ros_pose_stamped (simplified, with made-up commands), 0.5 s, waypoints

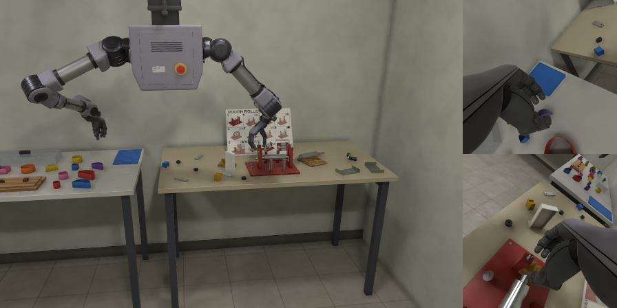R 310 -466 143, -8 -18 -98, -9 98 -17, 35, tips 15 21 125, 23 71 125, 5 71 125, -13 71 122, -33 71 109. L 318 385 231, 1 0 -100, -94 34 -1, 31, tips 15 -24 124, 23 -70 125, 5 -70 125, -13 -70 121, -33 -71 109. Base. Camera -1666 -58 822, 93 -12 -34, -13 -99 0
right_pose: {position: {x: 0.3098, y: -0.4656, z: 0.1433}, orientation: {x: 0.040, y: -0.994, z: 0.086, w: 0.046}}
right_gripper: {position: 0.0350}
right_thumb: {thumb_x: 0.0146, thumb_y: 0.0211, thumb_z: 0.1246}
right_index: {index_x: 0.0226, index_y: 0.0711, index_z: 0.1254}
right_middle: {middle_x: 0.0050, middle_y: 0.0710, middle_z: 0.1253}
right_ring: {ring_x: -0.0129, ring_y: 0.0705, ring_z: 0.1215}
right_little: {little_x: -0.0330, little_y: 0.0706, little_z: 0.1095}
left_pose: {position: {x: 0.3181, y: 0.3848, z: 0.2312}, orientation: {x: -0.576, y: 0.817, z: -0.001, w: 0.003}}
left_gripper: {position: 0.0309}
left_thumb: {thumb_x: 0.0147, thumb_y: -0.0240, thumb_z: 0.1242}
left_index: {index_x: 0.0225, index_y: -0.0699, index_z: 0.1254}
left_middle: {middle_x: 0.0050, middle_y: -0.0699, middle_z: 0.1252}
left_ring: {ring_x: -0.0129, ring_y: -0.0702, ring_z: 0.1214}
left_little: {little_x: -0.0331, little_y: -0.0711, little_z: 0.1094}
base: {forward: 0.0000, left: 0.0000, turn_left: 0.000}

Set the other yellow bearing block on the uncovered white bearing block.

right_pose: {position: {x: 0.2962, y: -0.3635, z: 0.1805}, orientation: {x: -0.056, y: -0.993, z: 0.086, w: 0.053}}
right_gripper: {position: 0.0341}
right_thumb: {thumb_x: 0.0146, thumb_y: 0.0225, thumb_z: 0.1246}
right_index: {index_x: 0.0231, index_y: 0.0714, index_z: 0.1254}
right_middle: {middle_x: 0.0050, middle_y: 0.0714, middle_z: 0.1253}
right_ring: {ring_x: -0.0132, ring_y: 0.0705, ring_z: 0.1216}
right_little: {little_x: -0.0333, little_y: 0.0714, little_z: 0.1094}
left_pose: {position: {x: 0.3180, y: 0.3849, z: 0.2312}, orientation: {x: -0.576, y: 0.817, z: -0.001, w: 0.004}}
left_gripper: {position: 0.0310}
left_thumb: {thumb_x: 0.0146, thumb_y: -0.0241, thumb_z: 0.1242}
left_index: {index_x: 0.0222, index_y: -0.0699, index_z: 0.1254}
left_middle: {middle_x: 0.0050, middle_y: -0.0694, middle_z: 0.1252}
left_ring: {ring_x: -0.0124, ring_y: -0.0703, ring_z: 0.1214}
left_little: {little_x: -0.0329, little_y: -0.0713, little_z: 0.1094}
base: {forward: 0.0001, left: -0.0002, turn_left: 0.000}
